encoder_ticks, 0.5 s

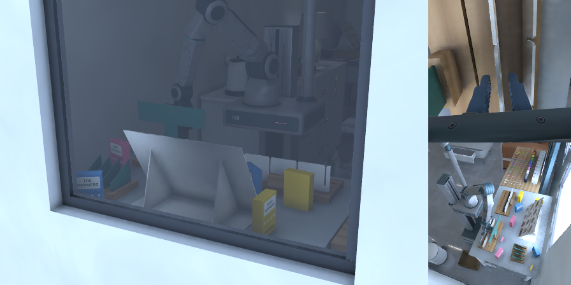R joints 12 46 -30 133 76 21 -18, 336 -220 858, 0 0 -100, -100 2 0, 24. Torso joints 612. Base. Camera 2128 885 1507, -84 -45 -29, -47 88 -1
2183,2569,1710,3560,2911,2292,1849,24,612,0,0,2048

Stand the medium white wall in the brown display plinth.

2183,2569,1710,3559,2910,2292,1849,0,612,0,0,2048
